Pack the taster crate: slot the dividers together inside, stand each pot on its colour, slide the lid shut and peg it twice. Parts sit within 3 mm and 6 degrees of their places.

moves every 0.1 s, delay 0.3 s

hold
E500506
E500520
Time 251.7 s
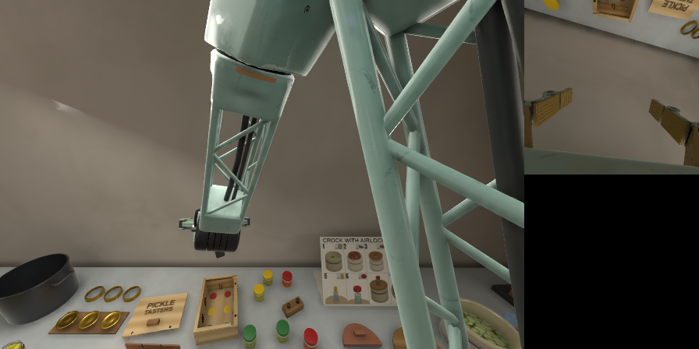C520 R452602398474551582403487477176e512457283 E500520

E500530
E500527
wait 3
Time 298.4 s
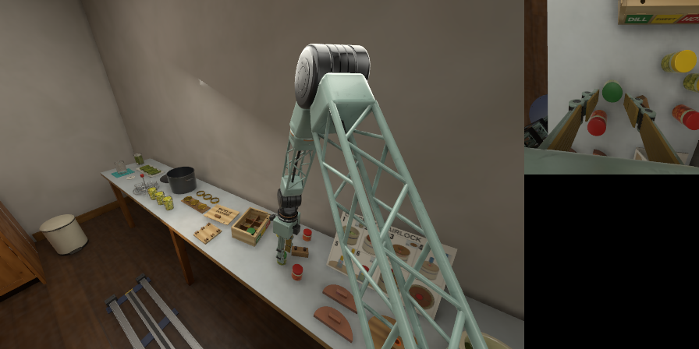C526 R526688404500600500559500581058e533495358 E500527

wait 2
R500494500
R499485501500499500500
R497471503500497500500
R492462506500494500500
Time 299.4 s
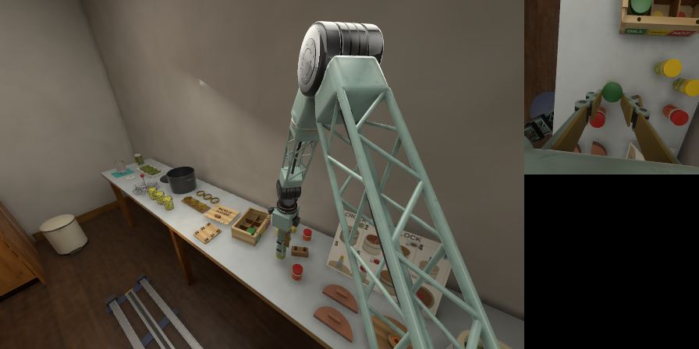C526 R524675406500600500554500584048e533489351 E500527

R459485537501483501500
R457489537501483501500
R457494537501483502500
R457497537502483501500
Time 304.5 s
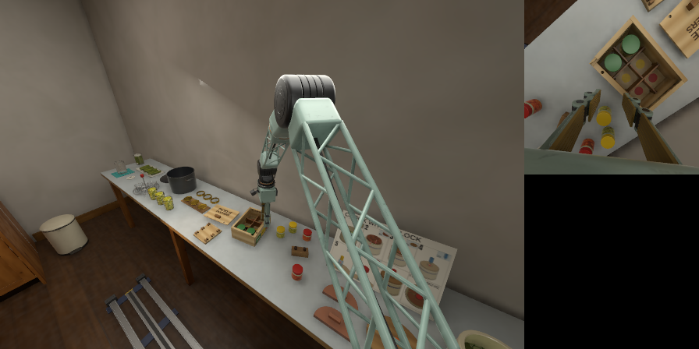C526 R506673450499600500484500599063e522508366 E500527

R555502495
R555503494
R555504495
R552506495
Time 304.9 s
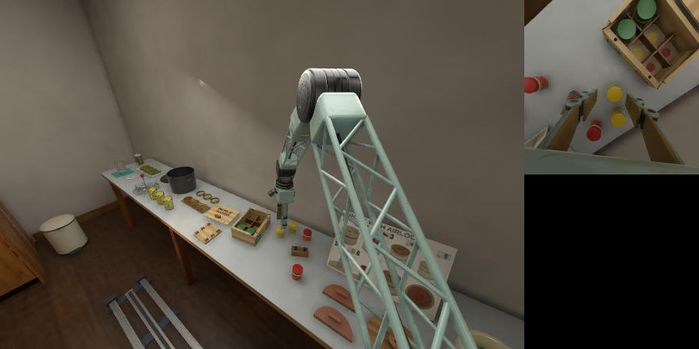C526 R529674448499600500484500599072e536504366 E500527

R548507496
R540507496
R531507498
R520506498
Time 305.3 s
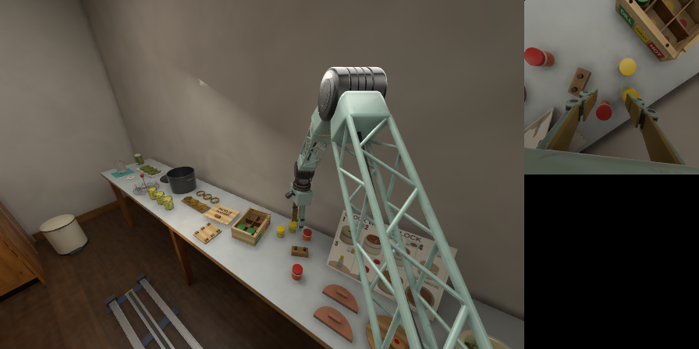C526 R551676446499600500484500599072e549504366 E500527

R512505499
R505502499
R502501500
hold
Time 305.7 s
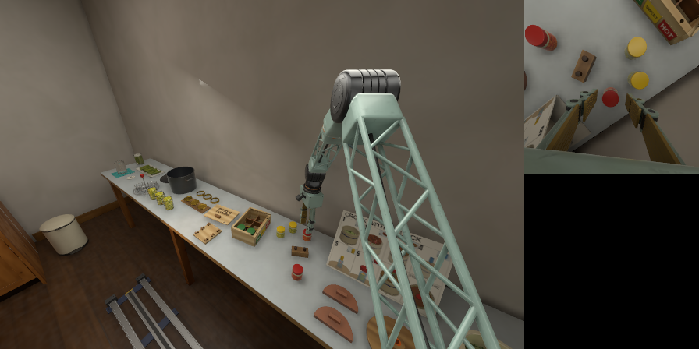C526 R563678445499600500484500599072e558505367 E500527

hold
hold
R499505500
R499511501
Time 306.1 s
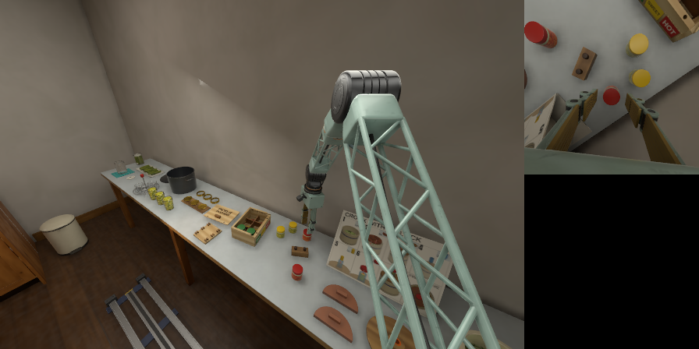C526 R564679445500600500484500599072e558505367 E500527

R499517501
R500519500
R500516500
R500511500
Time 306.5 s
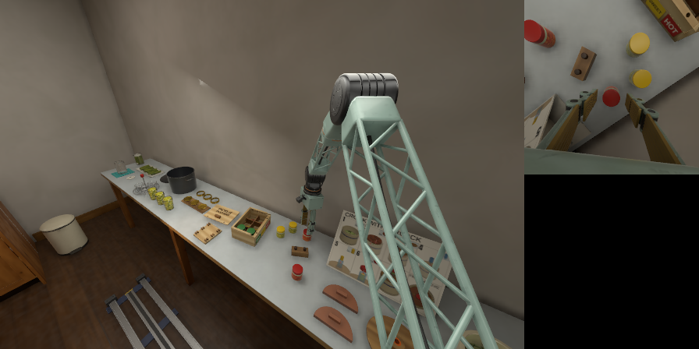C526 R563682445500600499484501599072e558507368 E500527

hold
R500501500
hold
R500500500501500500467
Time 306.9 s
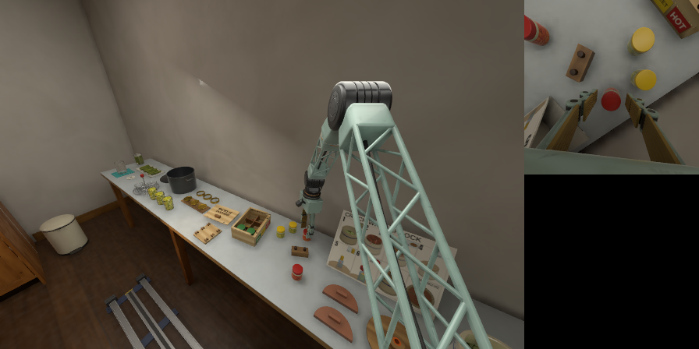C526 R563687445500600499484501599072e558511371 E500527

hold
hold
hold
hold
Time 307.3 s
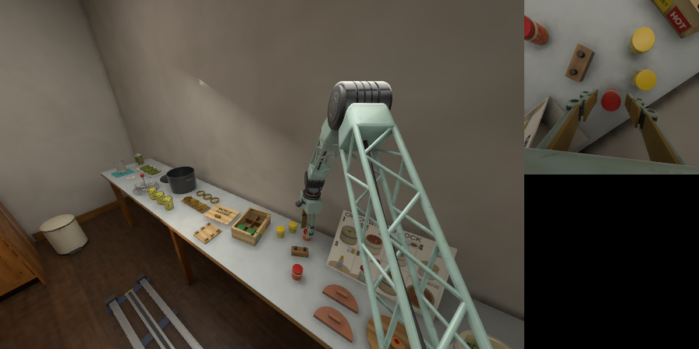C526 R563688445500600500484500599066e558511371 E500527

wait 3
R500494500
R499487500
R495473502
R490464505
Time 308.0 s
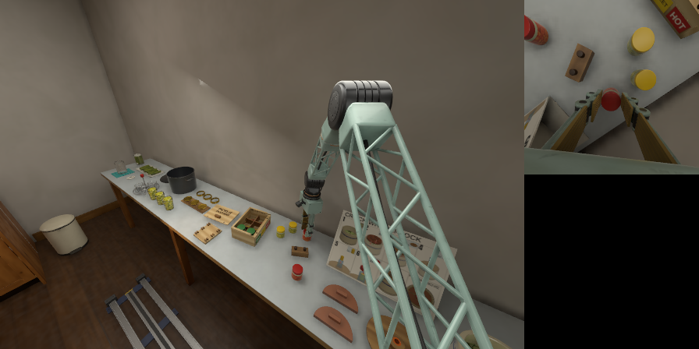C526 R563687445500600501484499599048e558510371 E500527

R478460510499499500500
R466466515499498500500
R456475519499497499500
R452481520
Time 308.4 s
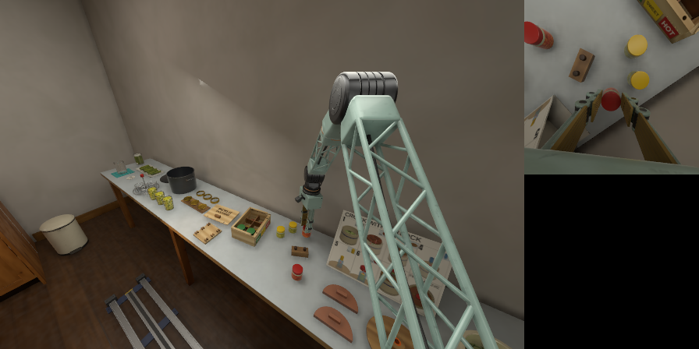C526 R561678446500600501484499599048e557505367 E500527

R450487521501498500500
R450491521501498501500
R449494521501497502500
R449497521
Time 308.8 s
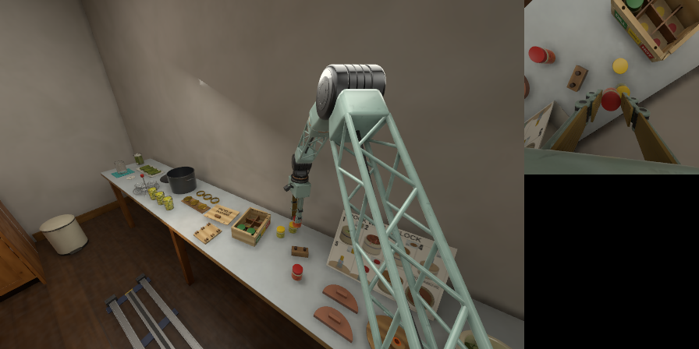C526 R545666453501600499481501598048e546503366 E500527

R449499521501498501500
R449500522501498501500
R451500521501497501500
R455500519
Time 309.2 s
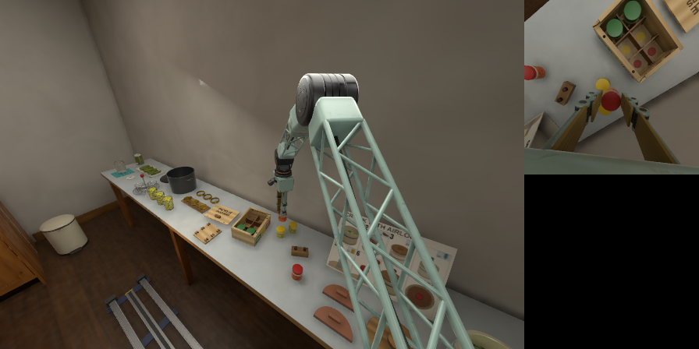C526 R524663461501600499478501597048e534508369 E500527

R463500515502498501500
R471500513
R480500508
R488500505
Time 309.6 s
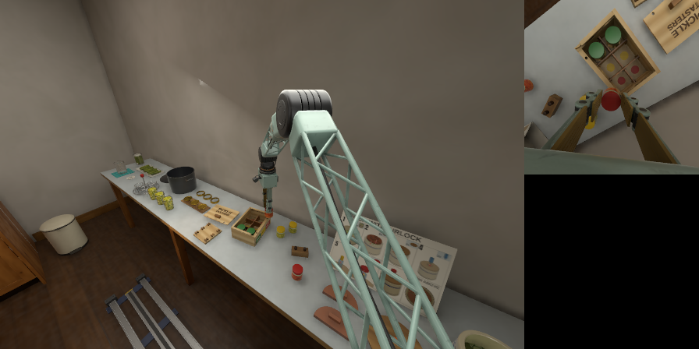C526 R504663470501600498475502597048e523516373 E500527

hold
R499499501
hold
hold
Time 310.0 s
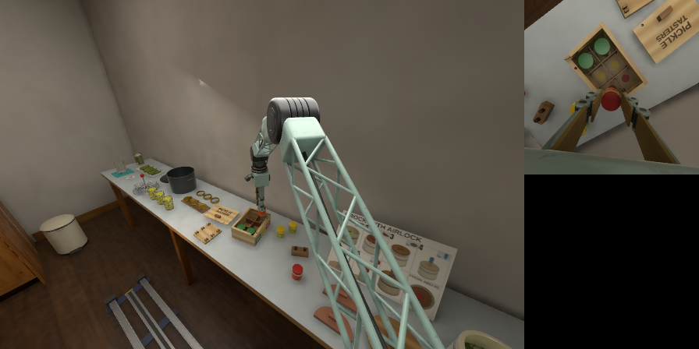C526 R495664474501600500474500596048e517520374 E500527

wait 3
R500505500
R500513500
R500525500
R501532499
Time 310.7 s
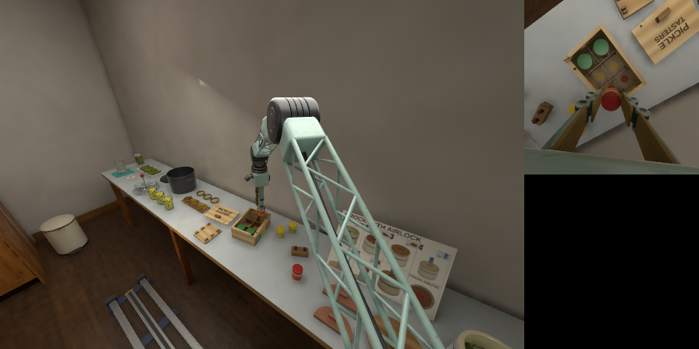C526 R494664474500600500474500596048e518520374 E500527

R500533500
R500528500
R500522500
R500519500
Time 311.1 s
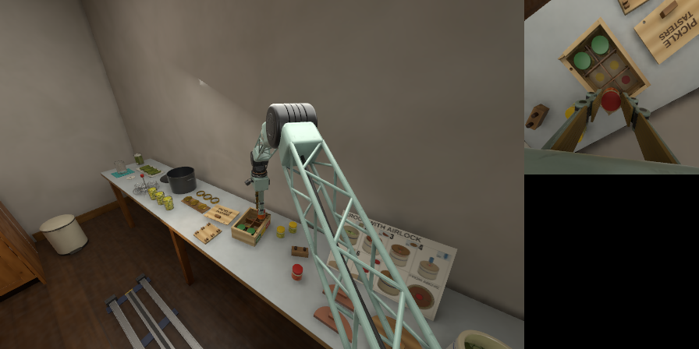C526 R494673474500600500474500596048e517525377 E500527

R500513500
R500509500
hold
hold
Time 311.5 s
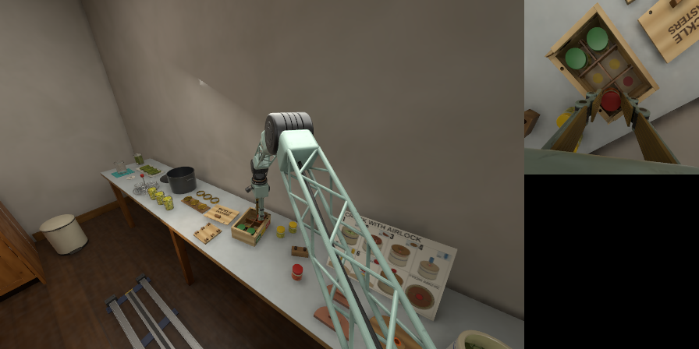C526 R494683474500600500474500596048e516530380 E500527

hold
R500501500500500500510
R500501500500500500503
R500500500
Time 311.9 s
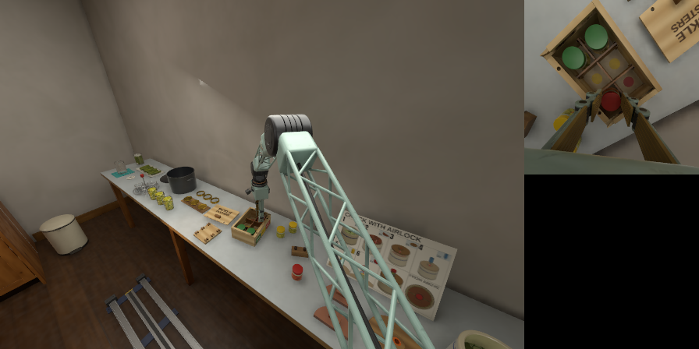C526 R494685474500600500474500596048e516531381 E500527

R500493500
R501485500
R501476498
R503472495
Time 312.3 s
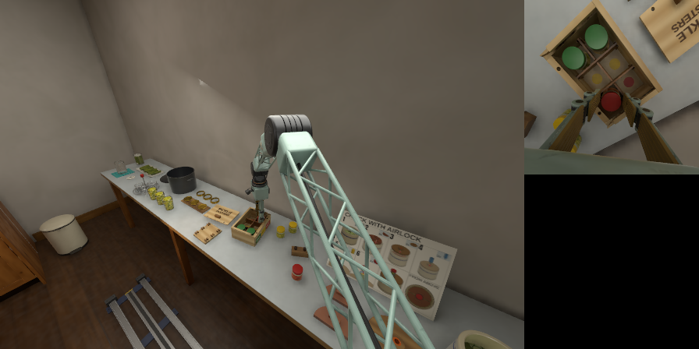C526 R494686474500600500474500596057e516532381 E500527

R509477484499502500500
R516487471499504500500
R522495460499507500500
R526496452499509500500
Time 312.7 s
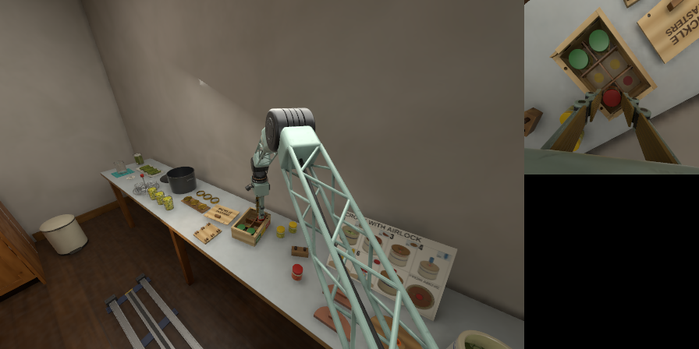C526 R495677473500600501474499596051e517526378 E500527

R529497449499511500500
R529499448499511500521
R528499448498511500500
R528500448497511499500
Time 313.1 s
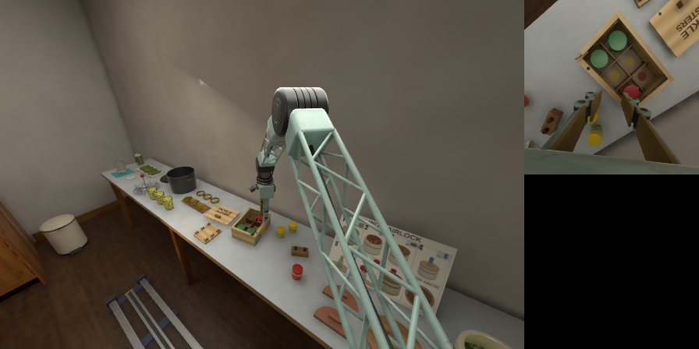C526 R503673458500600501482499598051e522512370 E500527

R529500448497512499500
R528500448497512499500
R529501448497512499500
R529502448497511499500
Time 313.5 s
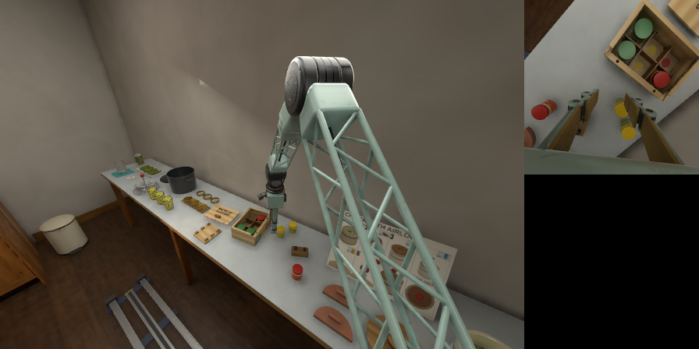C526 R515673437499600502498498600072e528498360 E500527

R528503449498511500500
R528504450498511500500
R527505451498511499500
R525507454497510499500
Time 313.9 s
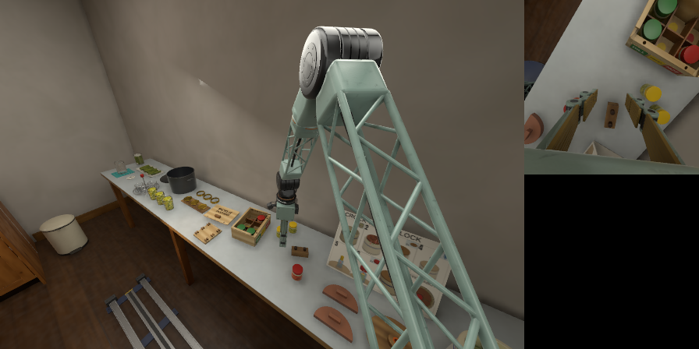C526 R526673415500600502515498599072e535489352 E500527

R521508461497508499500
R517509469497506499500
R511507480498503499500
R507505488
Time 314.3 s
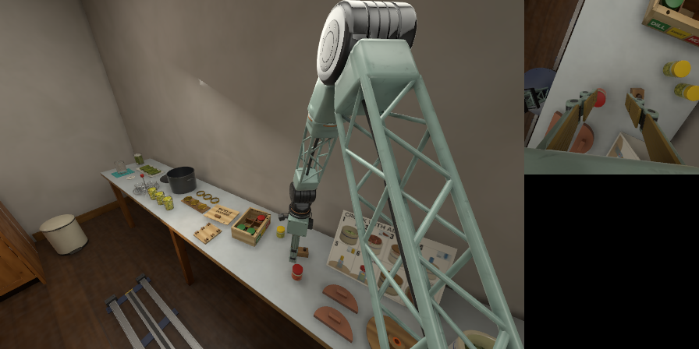C526 R537675395499600502530498595072e541483346 E500527

R503503495
hold
hold
hold
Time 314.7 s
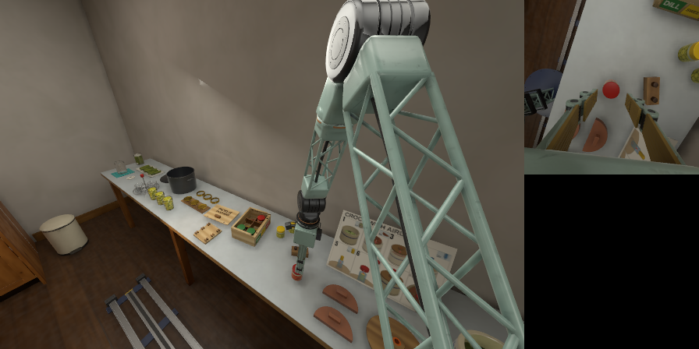C526 R543678385500600501536499593072e545482345 E500527

hold
R500505500
R499511500
R499517500
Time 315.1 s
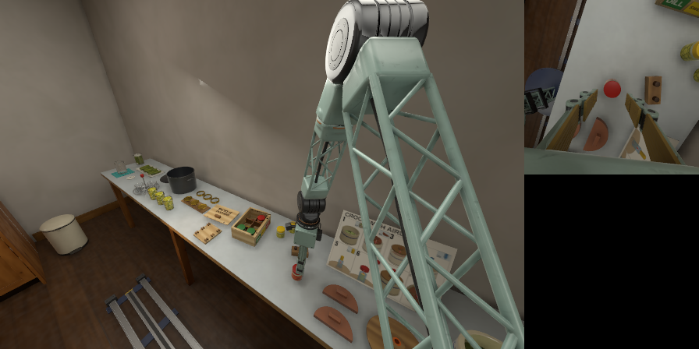C526 R543679385500600500535500594072e544483346 E500527

R500519500
R500516500
R500511500
R500505500
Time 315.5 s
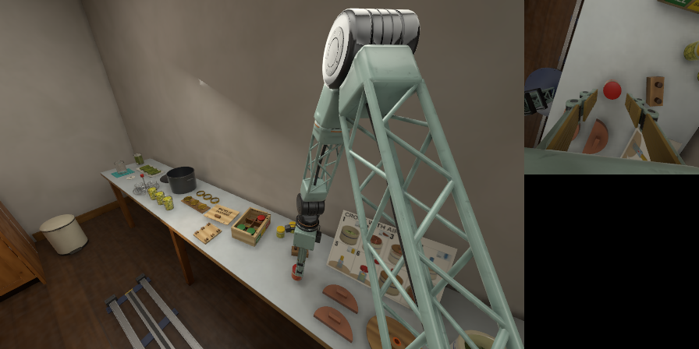C526 R543683385500600500535500594072e544486349 E500527

hold
hold
R500499500500500500467
hold
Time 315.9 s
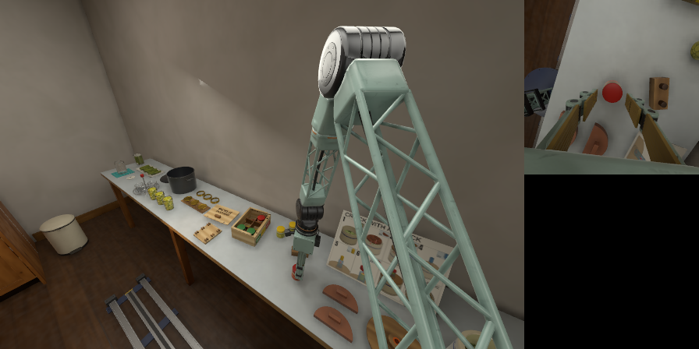C526 R543688385500600500535500594072e544489353 E500527

R500500500
hold
hold
hold
hold
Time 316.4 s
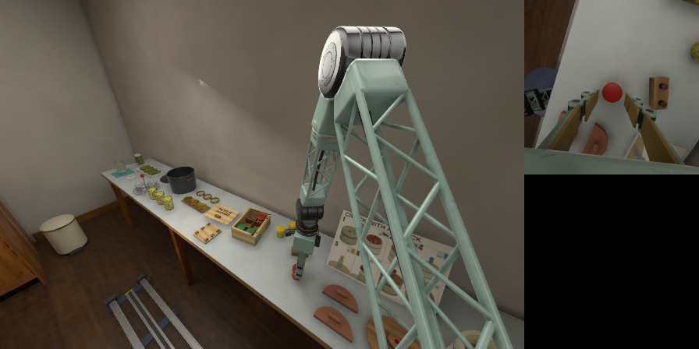C526 R543688385500600500535500594060e544489353 E500527

hold
R500494500
R499486501
R497472504500502500500
R493462510500504500500
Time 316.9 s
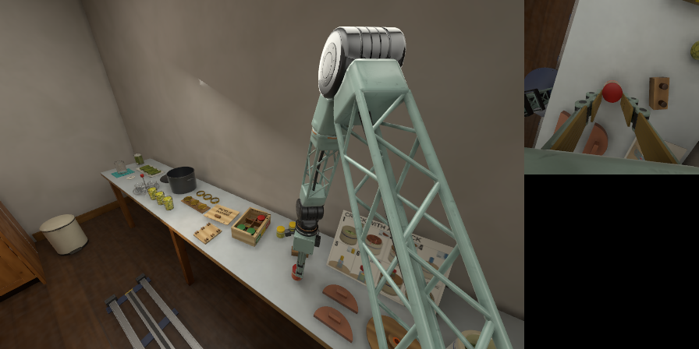C526 R543688385500600500535500594048e544489353 E500527

R486461522500506500500
R479466534500509500500
R474475542499511500500
R471481545500512501500
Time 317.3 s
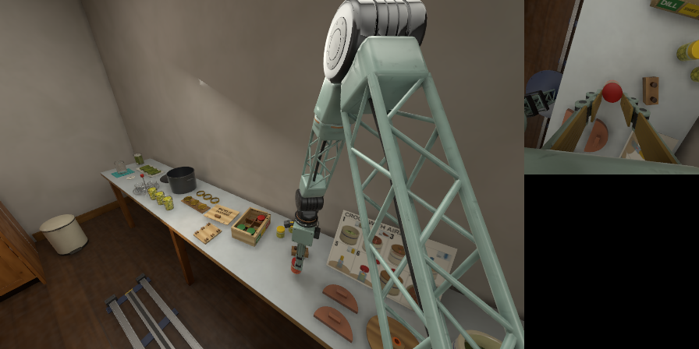C526 R541675388500600500539500592048e543483346 E500527

R470489547501512501500
R470493548502512501500
R469495549502512501500
R469497548503512501500
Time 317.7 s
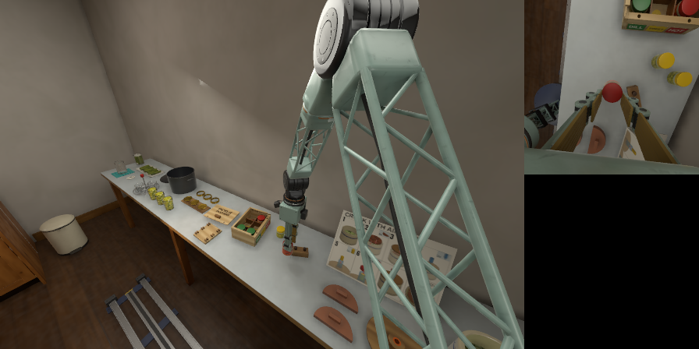C526 R530665405501600498553501585048e538481343 E500527

R469499548503511501500
R469500548503511501500
R469500549502512501500
R469501548502512501500
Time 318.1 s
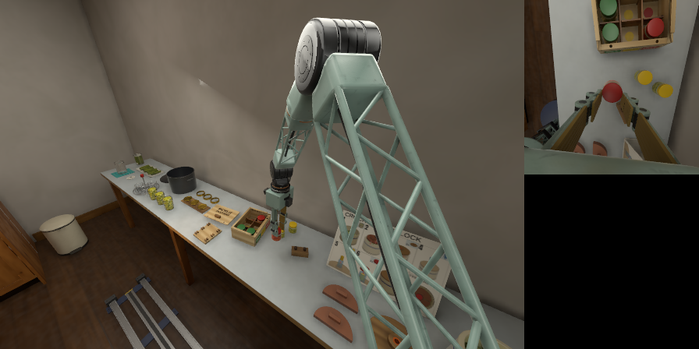C526 R518663425501600498567501574048e531488350 E500527

R470501548502512501500
R470501548503512501500
R470500548503512501500
R470501548503512501500
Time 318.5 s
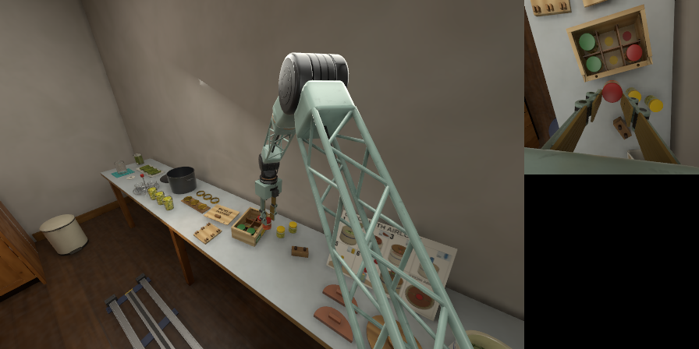C526 R505663444501600497579501562048e524498359 E500527

R470501546503511501500
R472501543503510501500
R477501536502508501500
R483501529502505501500
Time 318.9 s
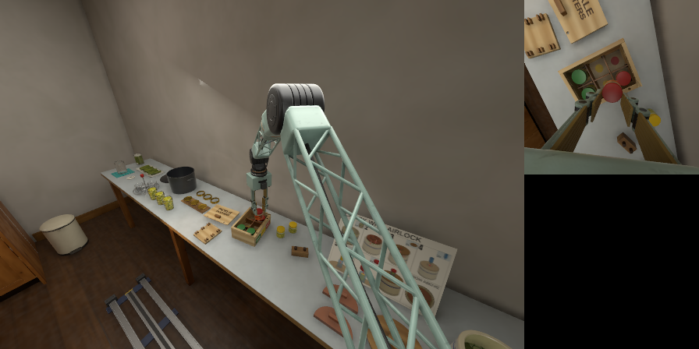C526 R493663464501600498588500547048e517512369 E500527

R488501520
R492500512
hold
hold
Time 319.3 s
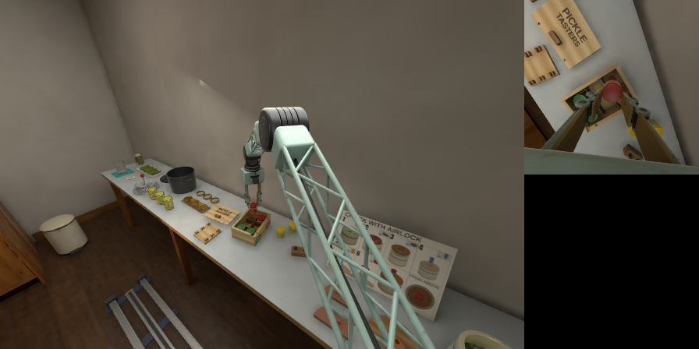C526 R484663478501600498592500538048e512526377 E500527

hold
R500499500
hold
hold
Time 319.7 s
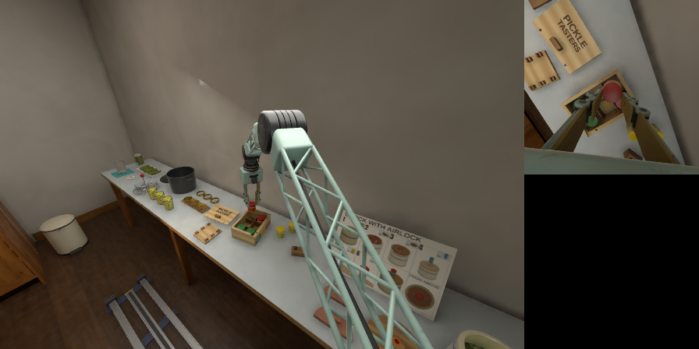C526 R483664480500600500592500538048e511528378 E500527

hold
R500505500
R500513501
R500525501
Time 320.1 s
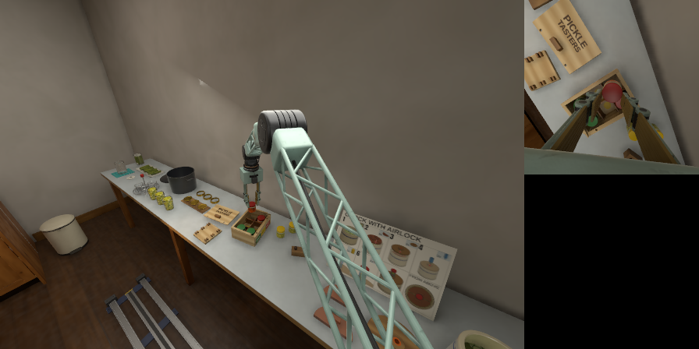C526 R483664480500600500592500538048e511528378 E500527

R500532501
R500533500501501500500
R500529500
R500521500
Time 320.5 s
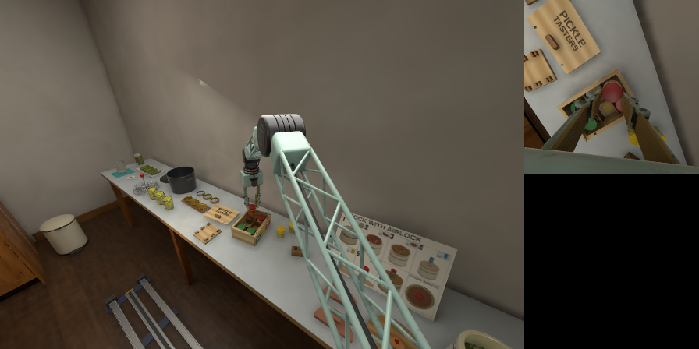C526 R483671480500600499592500538048e511531379 E500527

R500518500
R500514500
R500510500
hold
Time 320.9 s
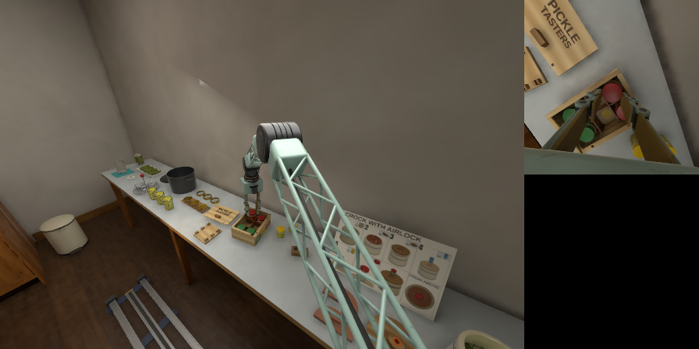C526 R483682480500600500593500538048e510537382 E500527

hold
hold
R500501500500500500510
R500501500500500500503
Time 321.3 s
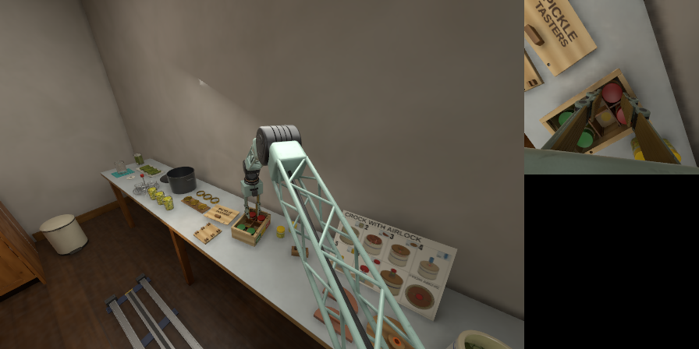C526 R483686481500600500593500538048e510540383 E500527

R500500500
R500494500
R500486500
R502476499
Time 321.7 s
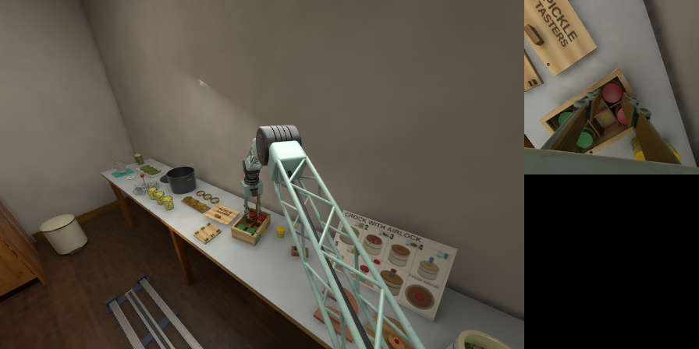C526 R483686480500600500593500538051e510540383 E500527

R505471498500499501500
R518476494501497502500
R531486491503494503500
R545494487506490505500
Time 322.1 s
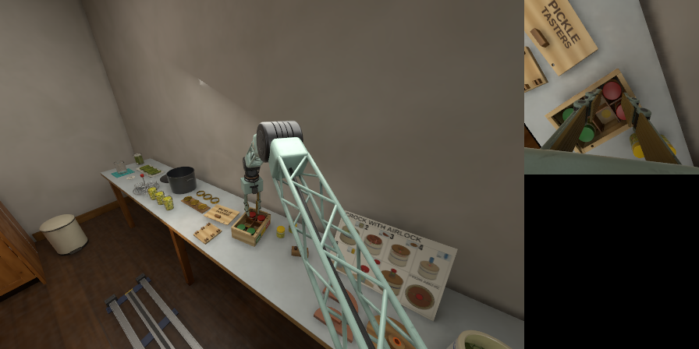C526 R483679480500600501593500538051e510536382 E500527

R552496485508487506521
R556498483508487507500
R555499483507487507500
R552501484507487507500
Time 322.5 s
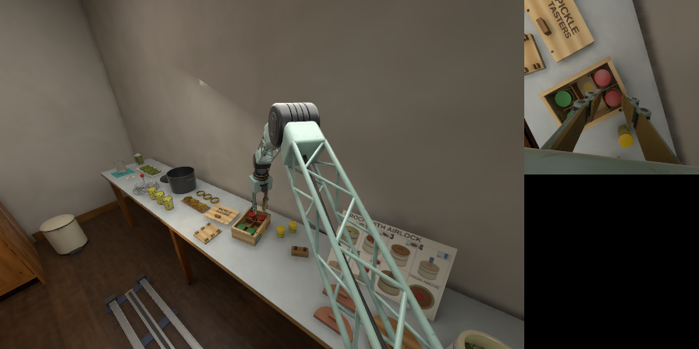C526 R497674476495600507588501548051e519523377 E500527

R548501485507487506500
R544503487506488505500
R541504488505489505500
R540505488505490505500
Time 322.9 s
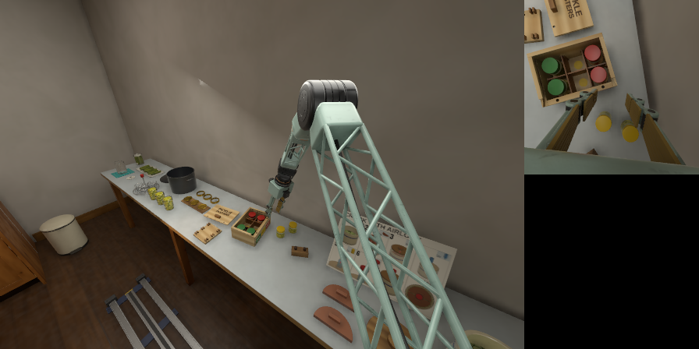C526 R519674469482597517577503564072e538510371 E500527

R539506488505490505500
R536507489505491504500
R532509490504492503500
R524508492503495502500
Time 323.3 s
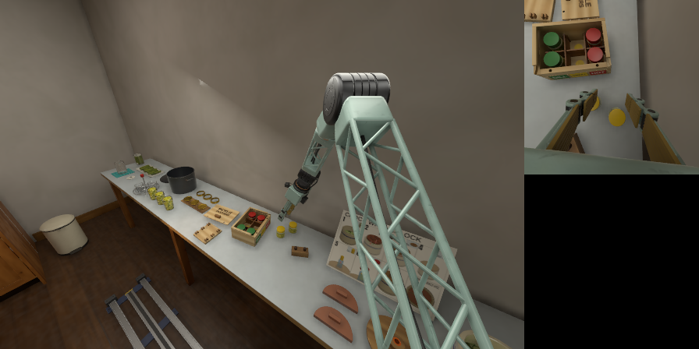C526 R536675464472593523566502575072e554506369 E500527

R516506495501497501500
R507504497
hold
hold
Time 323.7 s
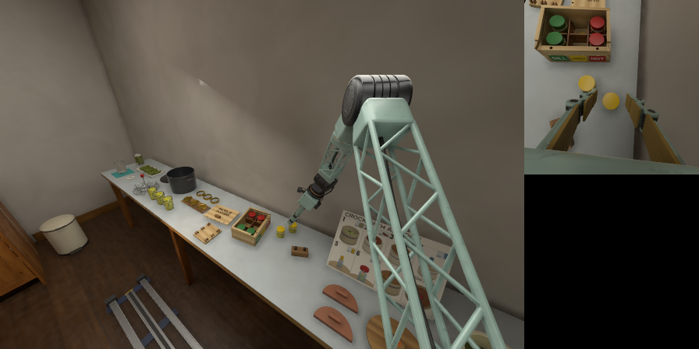C526 R548679460466591525559500581072e566507368 E500527

hold
hold
R500505500
R500511500
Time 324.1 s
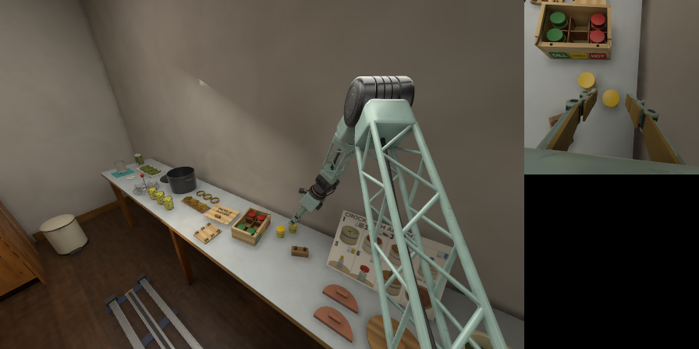C526 R549679459466591525558500581072e568508368 E500527

R500517500
R500519500
R500517500
R500511500
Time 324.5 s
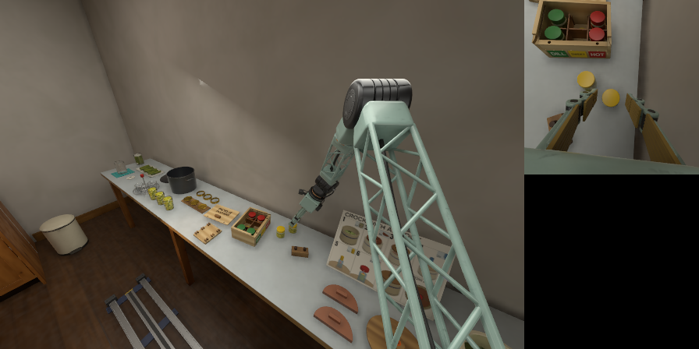C526 R549682459466591524558500581072e568509369 E500527

hold
R500501500
hold
R500501500500500500467
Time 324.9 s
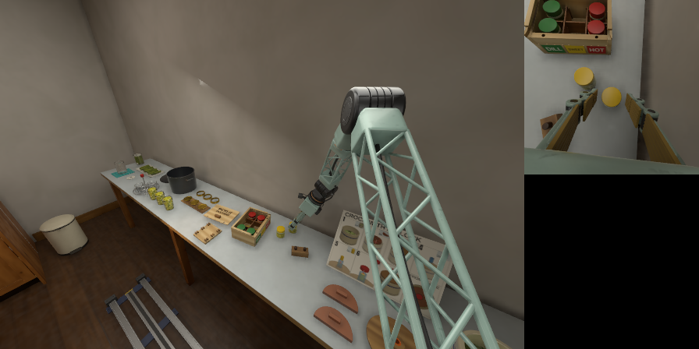C526 R549688459466591524558500581072e568514373 E500527

hold
hold
hold
hold
hold
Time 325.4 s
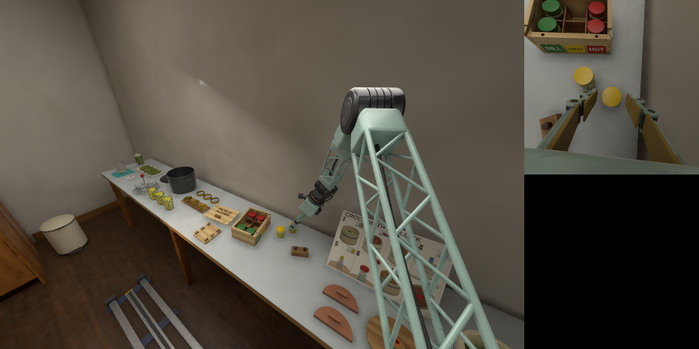C526 R549688459466591524558500581067e568514373 E500527

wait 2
R500494500
R500487500
R497475500
R491467500500499500500
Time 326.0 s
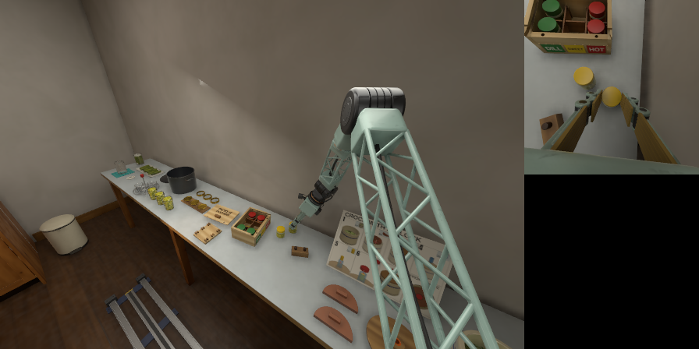C526 R549688459466591525558500581048e568514373 E500527

R479463499500497500500
R467465499500496500500
R457472500500496500500
R453479500500497500500
